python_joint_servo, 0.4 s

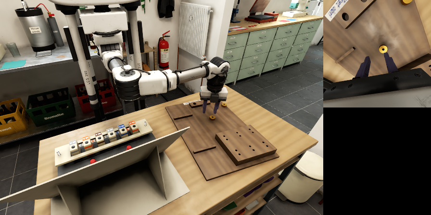R joints 2 90 -88 98 91 -92 -59, 595 384 72, -1 -1 -100, 42 91 -1, 40. Torso joints 665. Base. Camera 1137 -43 579, -76 26 -60, 33 94 -1
arm.servo_j([0.032, 1.568, -1.544, 1.710, 1.585, -1.601, -1.033])
arm.gripper.move(0.040)
torso.move(0.665)
base.move(0.000, 0.000, 0.000)

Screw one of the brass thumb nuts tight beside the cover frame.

arm.servo_j([-0.027, 1.557, -1.574, 1.643, 1.560, -1.566, -1.086])
torso.move(0.662)
